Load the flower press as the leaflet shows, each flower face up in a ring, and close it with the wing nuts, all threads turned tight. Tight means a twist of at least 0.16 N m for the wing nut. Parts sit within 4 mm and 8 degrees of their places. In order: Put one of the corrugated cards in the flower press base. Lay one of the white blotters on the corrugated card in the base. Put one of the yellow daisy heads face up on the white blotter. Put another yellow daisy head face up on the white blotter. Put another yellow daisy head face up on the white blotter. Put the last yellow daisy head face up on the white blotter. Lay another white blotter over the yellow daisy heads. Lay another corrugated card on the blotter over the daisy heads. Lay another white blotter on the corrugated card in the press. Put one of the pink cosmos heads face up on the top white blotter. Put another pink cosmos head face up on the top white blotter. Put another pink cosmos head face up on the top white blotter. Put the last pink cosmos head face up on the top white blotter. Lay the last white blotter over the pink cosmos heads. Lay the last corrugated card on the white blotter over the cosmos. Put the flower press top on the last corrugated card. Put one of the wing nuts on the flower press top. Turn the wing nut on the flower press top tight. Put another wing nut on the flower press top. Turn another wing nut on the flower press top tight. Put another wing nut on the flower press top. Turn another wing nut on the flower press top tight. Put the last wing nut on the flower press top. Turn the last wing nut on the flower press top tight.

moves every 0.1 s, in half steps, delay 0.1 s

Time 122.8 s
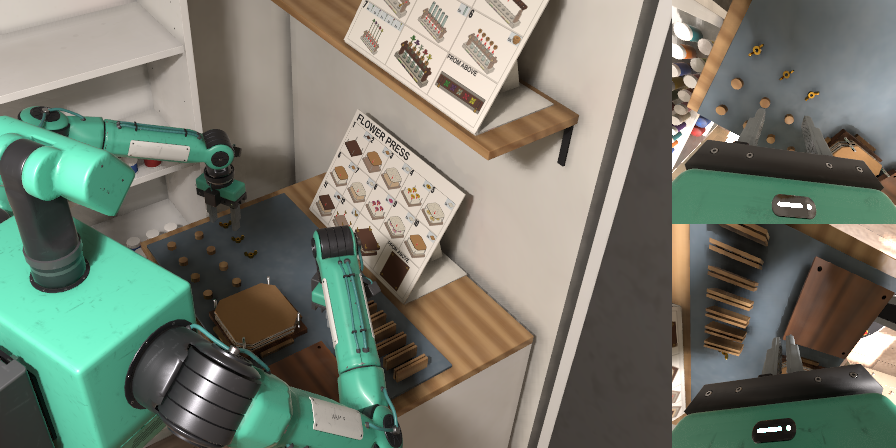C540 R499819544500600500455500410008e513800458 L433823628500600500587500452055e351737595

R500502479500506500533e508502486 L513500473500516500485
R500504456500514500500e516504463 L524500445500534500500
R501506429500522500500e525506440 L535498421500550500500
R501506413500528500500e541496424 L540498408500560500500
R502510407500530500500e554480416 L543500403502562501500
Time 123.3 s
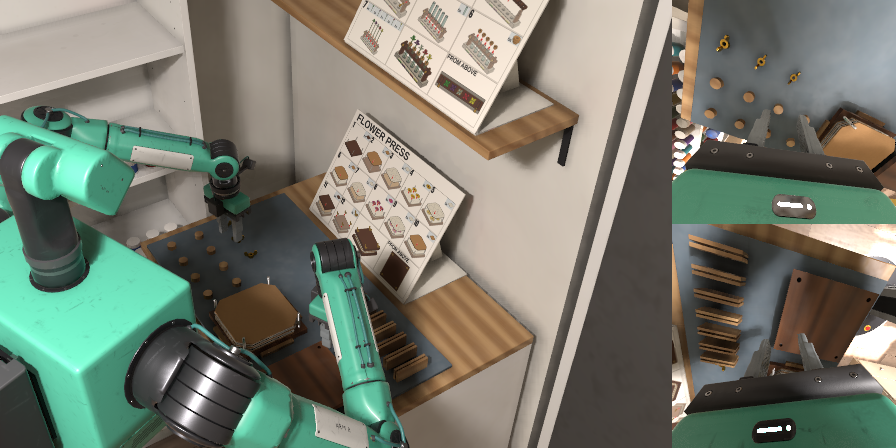C540 R499820533500600500445500417041e517801450 L439823616500600500570500429040e353737595

R502510407500532500500e561466413 L544500406500562500500
R499514408499532502500e561458413 L544502406500562500500
R500520410499532502500e557452415 L540502405500562500500
R499530421499530502500e548454424 L541500404500562500500
R500534436499524502500e527470435 L542500405500564500500
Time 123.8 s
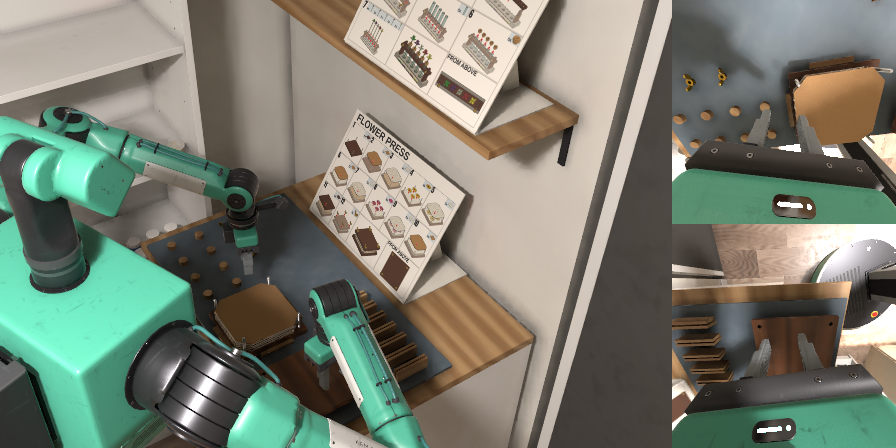C540 R499825509501600500423501437041e532792426 L450824590500600501518500402040e362737595

R500526459499516502500e507488458 L542502405500564500500
R499514481500508500500 L541502406500562500500
R497506494500504500500 L541502406500562500500
L540502405497562501500
R498498499 L540504405497562501500e571506480
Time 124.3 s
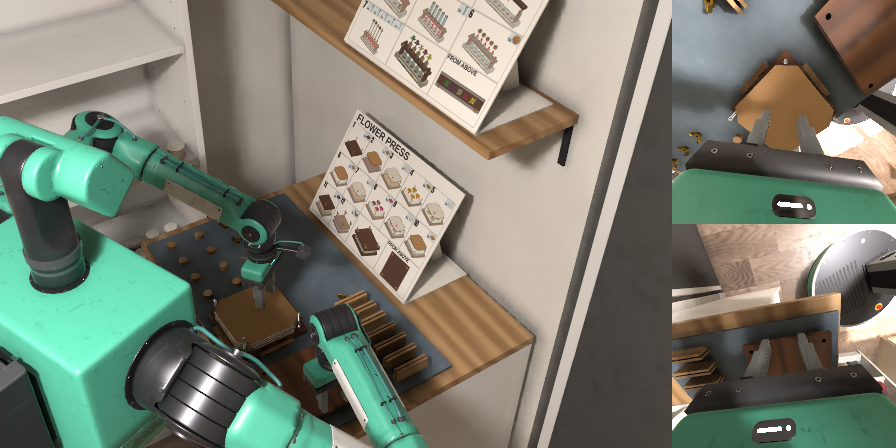C540 R499830501500600500416500445041e535788416 L461825567500600501465501406040e378738593

L540510408500562500500e576504476
L536522419501558498500
L528532433500552500500
R498498499 L516526459500534500500
L506514481499516497500
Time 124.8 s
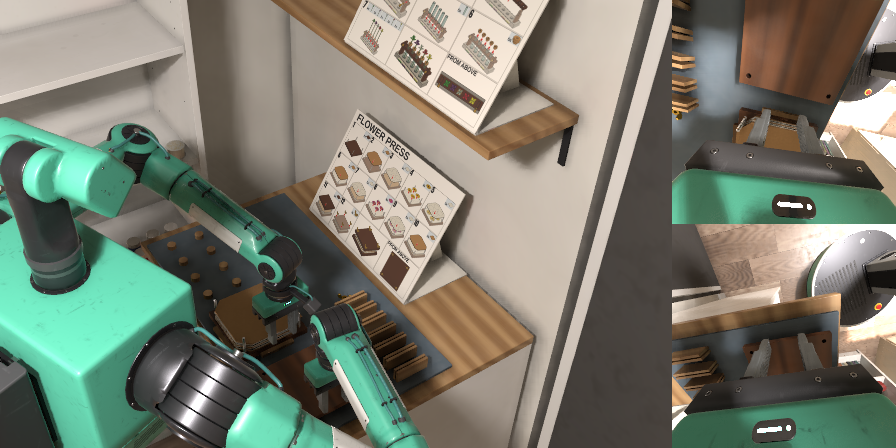C540 R499830501500600500416500445041e535788416 L473830543499600500419500442040e396741586

L499504493
L497500498500500500500
hold
L498498499500500500500
hold
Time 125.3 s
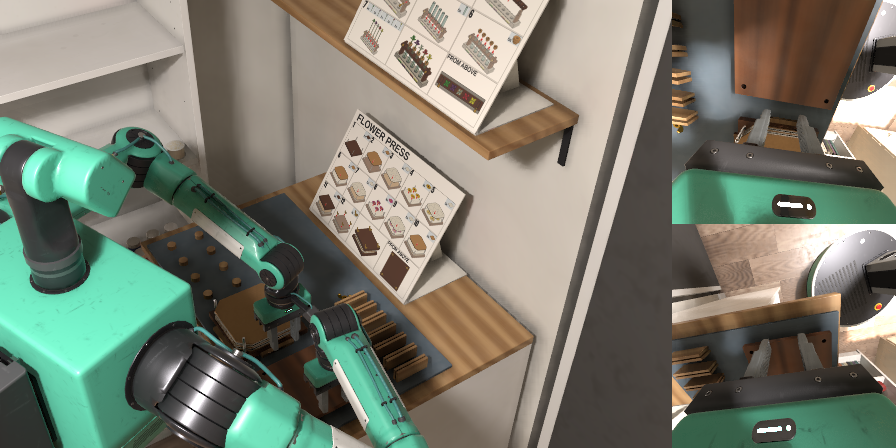C540 R499830501500600500416500445041e535788416 L473832542500600500417500445040e398743585

hold
hold
hold
L497498501
R495498502 L495498504
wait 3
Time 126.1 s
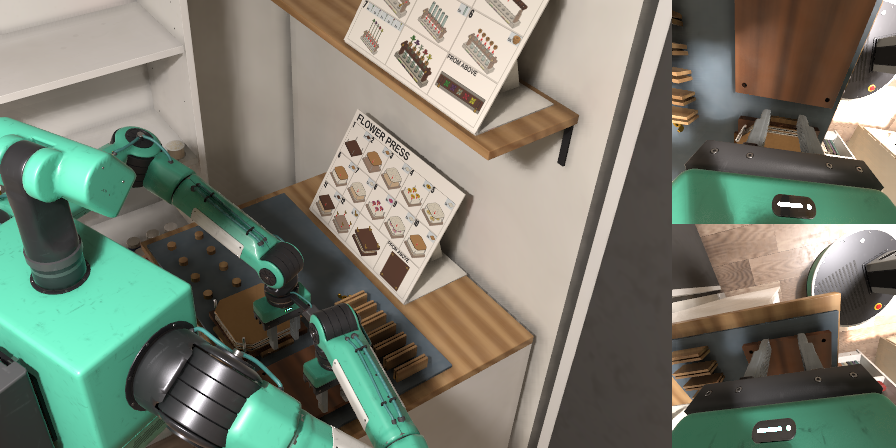C540 R499830501500600500416500445041e535789416 L473832543500600500416500445040e398743585

R498512499 L497512498
R497528501500498500500 L496528500
R497540501 L496540500
R499544502 L497544501
R497534501 L497532501
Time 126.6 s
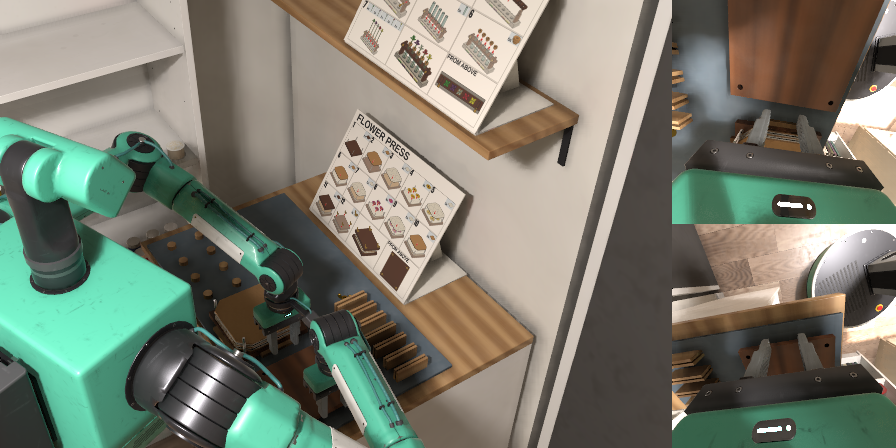C540 R499835502500600500417499445041e534790415 L473836543500600500416500445040e398746584

R496518500 L498518499
R498506499
R498500499
hold
hold
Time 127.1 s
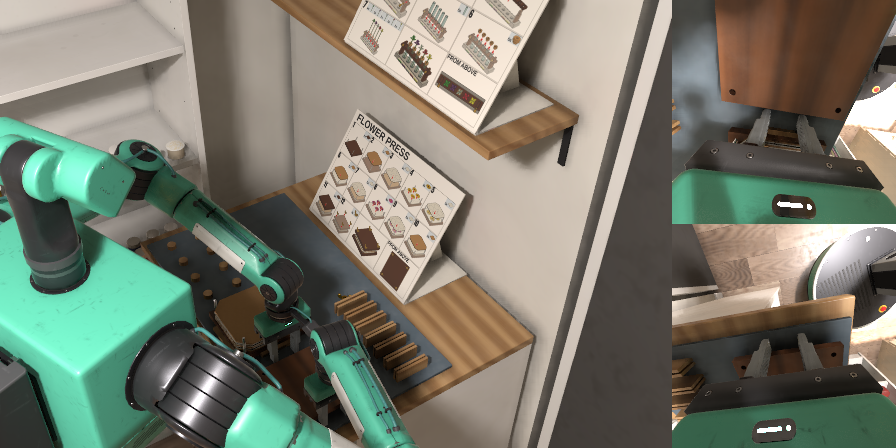C540 R499841502500600500417500445041e532791415 L473842543500600500416500445040e398749583

R494498506 L501498494
R489498512501500498500 L504498489e512496495
R490498510 L506498490
R491494508 L505494491
R491476508 L504476489
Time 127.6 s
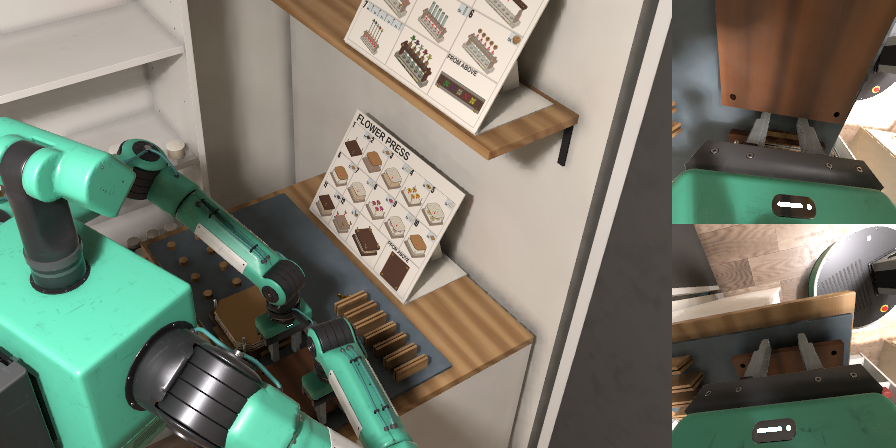C540 R498841503501600499416500445041e532792416 L473842542499600501416500445040e400749583

R490452510 L501452489
R484432516 L498434496
R477428528 L491430508
R461448554 L475448532
R445470577e493498597 L460470555e440474528
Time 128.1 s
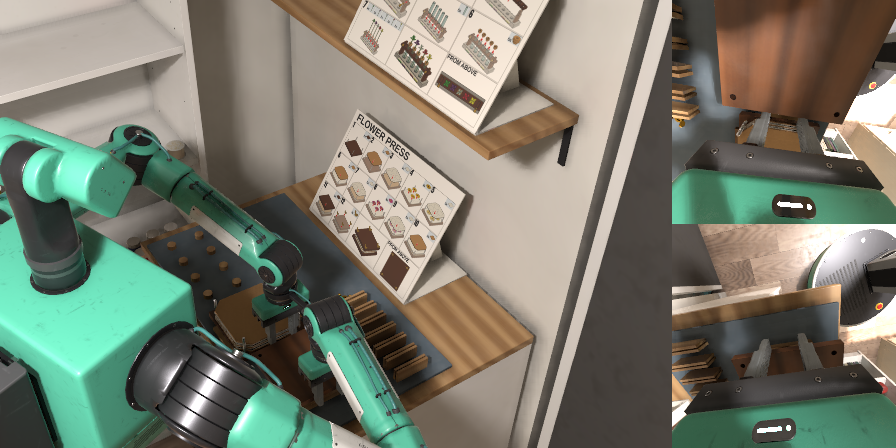C540 R497830505501600499417500445041e533790421 L472831544499600502417500445040e397742586

R436486588e498484609 L452488569e432480526
R434492592e491482610 L451494571
R434496589e471498603 L450498568
R434494589e458506598 L450496568
R434496589504500505500 L452496569
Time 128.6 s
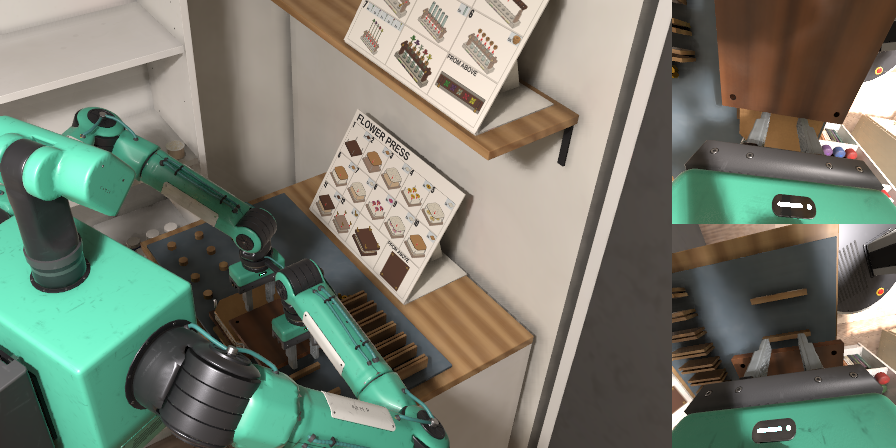C540 R482827527502600498416500445041e530789447 L457828567499600501416500445040e379736593

R435496590 L453496570
R440496586 L456496565
R446494575 L462496555
R460496551 L478496531
R477494528 L493496508
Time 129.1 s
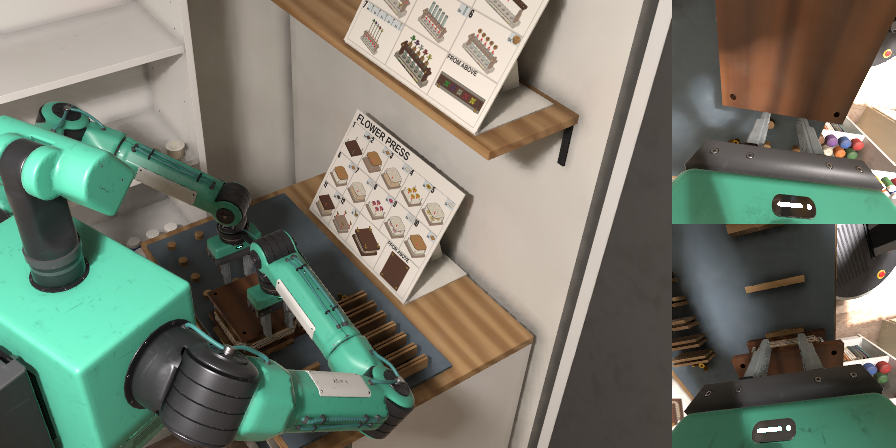C540 R470827546501600498416500445041e518789469 L444827585499600501416500445040e361735595

R488494514 L504496493
hold
hold
hold
hold
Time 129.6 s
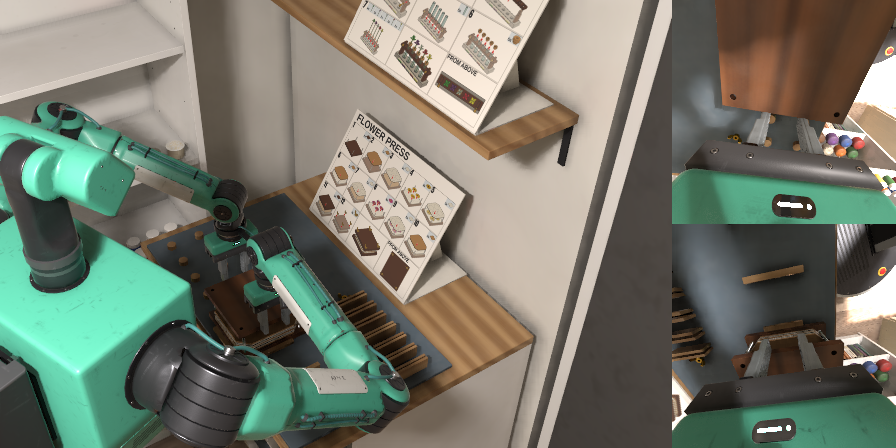C540 R468827549501600498416500445041e516789472 L443828588499600501416500445040e359735595

R495504502 L511506481e512502500
R497514498 L513514477
R497516498 L515516478
R495514502 L513516482
R493512505 L509514484
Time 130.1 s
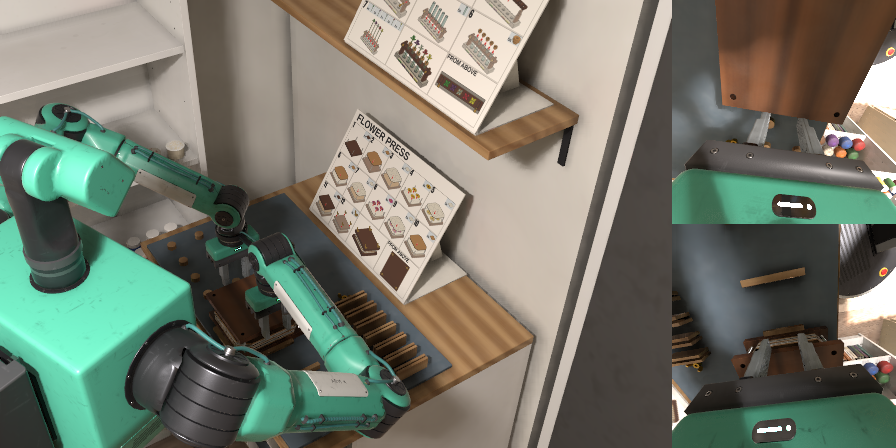C540 R468830548501600498416500445041e516790470 L443831587499600502416500445040e361736595

R493514505 L509514484
R493512505 L509514484
R491512504 L508512486
L508506486
hold
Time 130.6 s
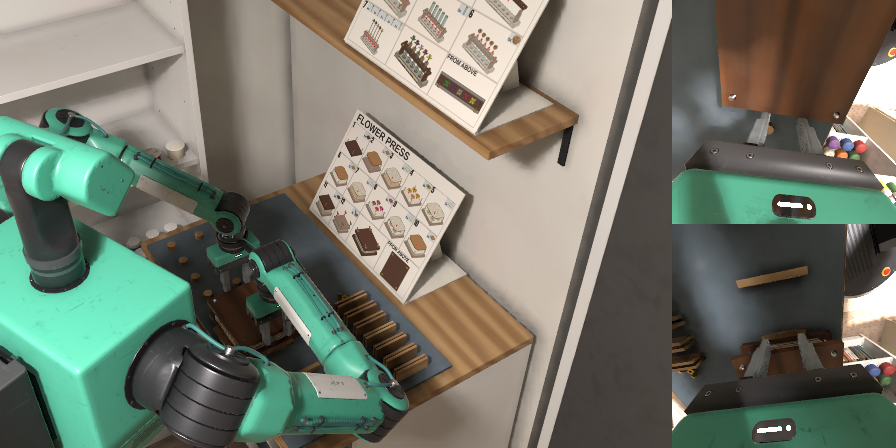C540 R468834548501600499416500445041e516792469 L443835587499600501416500445040e362738595

R493496505
hold
R494496503 L507496488497500498484
R500494491 L500494500
R506488481 L495484513
R511462481 L489454519499496497500
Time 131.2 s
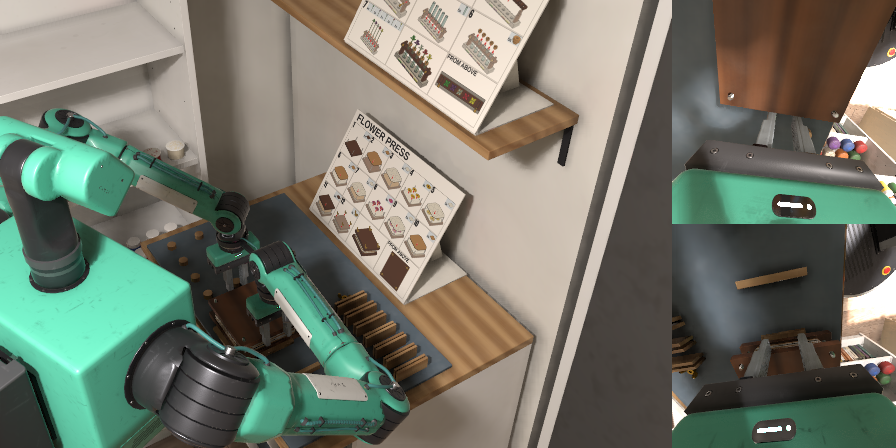C540 R468834548500600499416500445040e516792468 L443835587499600500416500446024e361738595

R513436489500494500500 L492430518501490498500e479462504
R537438496501472498500 L495446545500470500500
R566458496500448500500 L495476578500450500500
R586476498500434500500 L494494596499440502500
R591482498500430500500 L492498599500438500500
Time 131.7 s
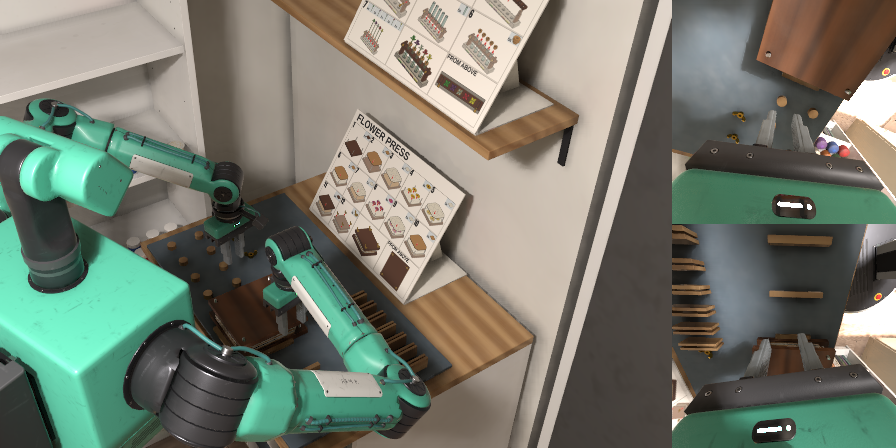C540 R477822545500600500429500429041e525785466 L441824599500600500430500429024e356733596

R584484497500434500500 L493500597500436500500e510508499
R571486496500442500500 L491506594500436500500e523510499
R546490496500462500500 L492518592501436498500e529518498
R524494498500480500500 L492532587501436498500
L494546572502440501500
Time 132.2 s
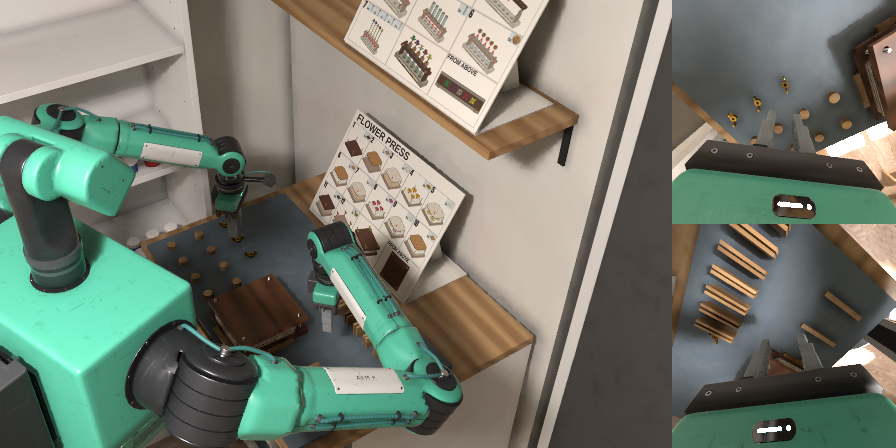C540 R497819545500600500476500403041e536774460 L439826626500600499483499402024e359736595

L493552553502448501500
L496536532502466501500
L498516512503484499500
L499504502
hold
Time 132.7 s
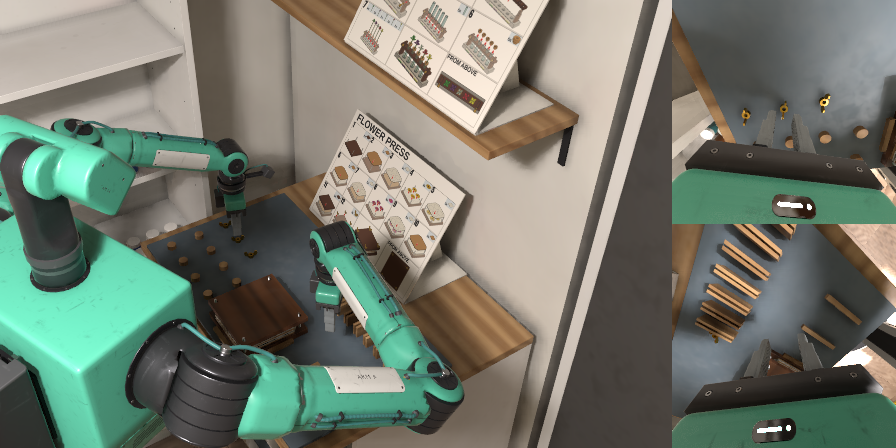C540 R498819545500600500480500402041e536773460 L438837639500600500522500402024e365743594

hold
hold
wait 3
R500498496 L500496496
hold
R502498497 L502496497
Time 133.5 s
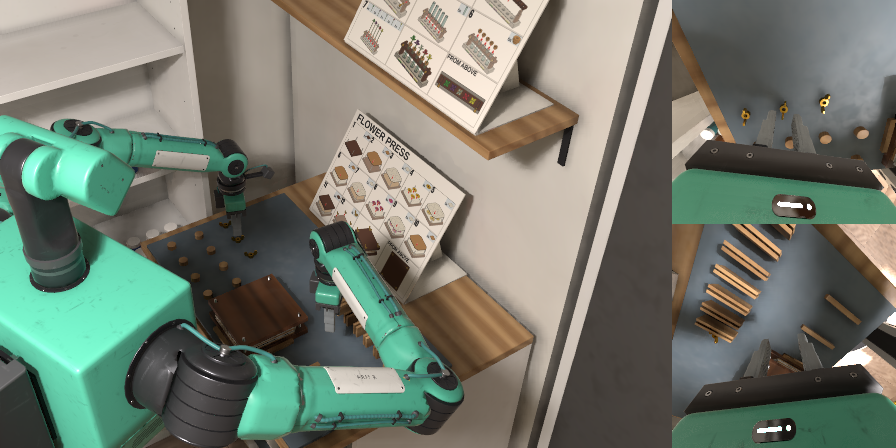C540 R498819545500600500480500402041e536773460 L438837639500600500522500402024e365744594

hold
hold
L499506497
L499514497
L499522497500498500500
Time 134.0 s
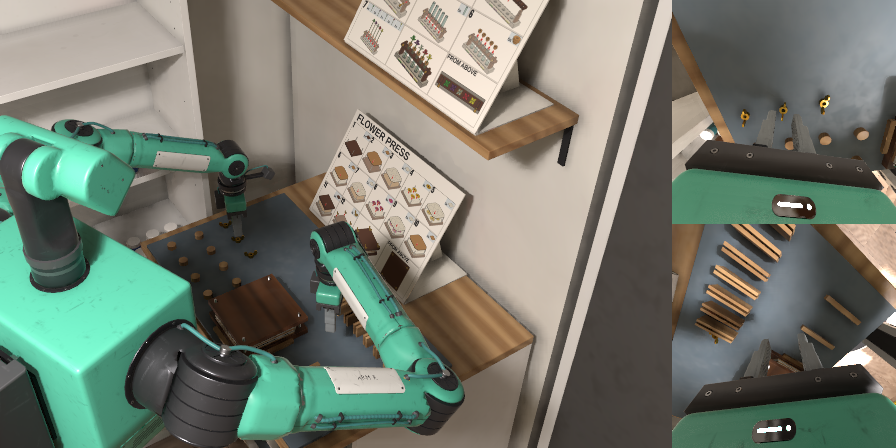C540 R498819545500600500480500402041e536773460 L438838639500600500522500402024e366744594

L499526497
L501522498
L501514498500500500500
hold
hold
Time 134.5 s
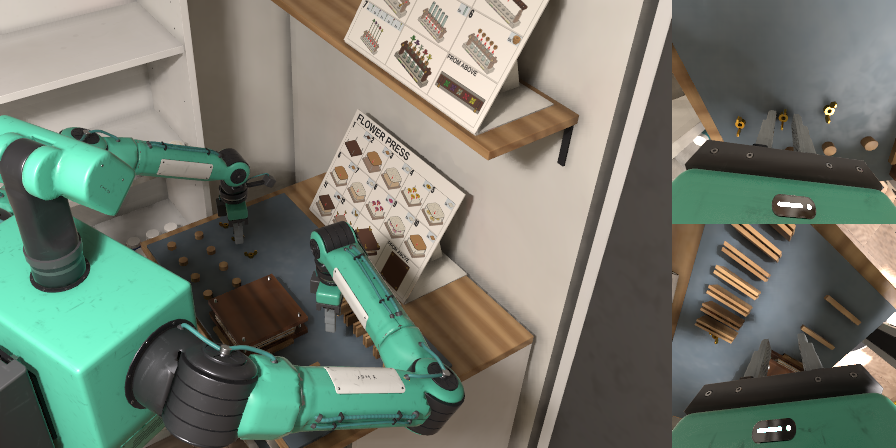C540 R498819545500600500480500402041e537773460 L438844639500600500523500403024e368748592

hold
L499498497500500500476
hold
L499498497
hold
L500484496500498500500e506490501
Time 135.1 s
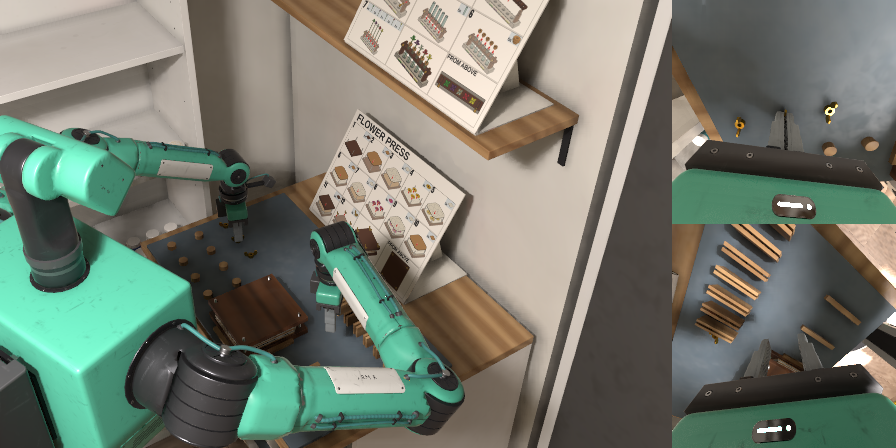C540 R498819545500600500480500402041e536773460 L438844639500600500523500403002e368748592

L499464493500496500500e497476505
R499498497 L508446477500482500500
L522438448500460500500
L534438427500444500500
L536442419500438500500
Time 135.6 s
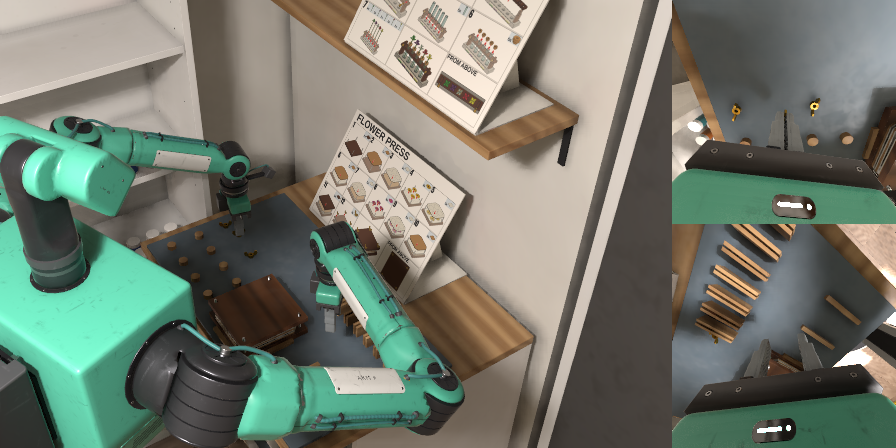C540 R498819545500600500480500402041e537774460 L441834634500600500538500407002e365741594

L541452415497436501500e515470502
L543464412497434501500
L543478407500434500500
L542488405500436500500
L542494409500440500500e540498495
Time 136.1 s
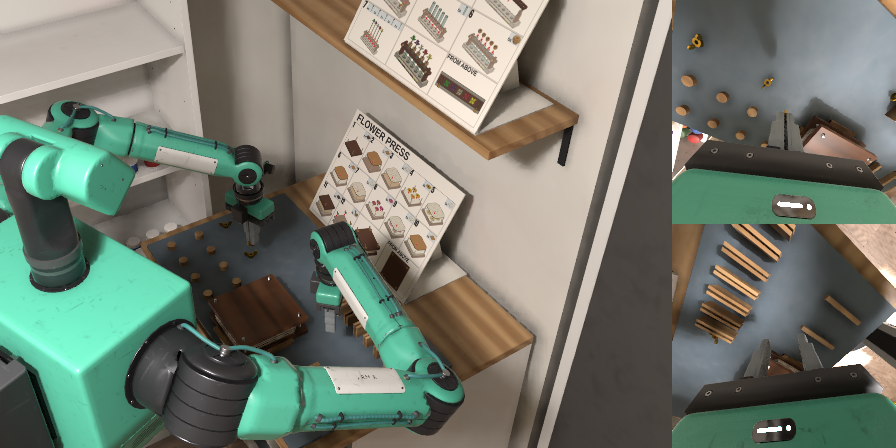C540 R498819545500600500480500402041e536773460 L451824614500600500580500440002e367734595

L538498416498444499500e540498495
L530498434498456499500
L516498463500474500500
L506496485500490500500
hold
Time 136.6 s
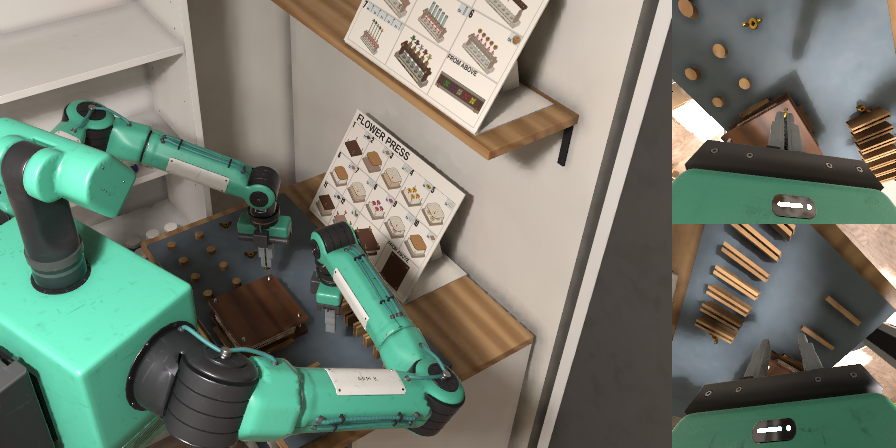C540 R499819545500600500480500402041e537774460 L461823593500600500599500486002e375733594

L499498497
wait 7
L498498499
hold
hold
L498498499
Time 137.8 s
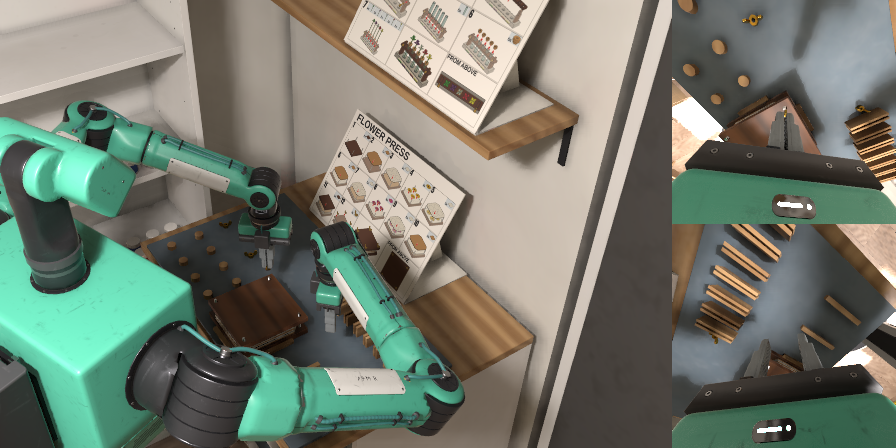C540 R498819545500600500480500402041e537774460 L461823592500600500599500487002e375733594

hold
L498500499
L499508497
L499518497
L499524497
L499522497
L498518495
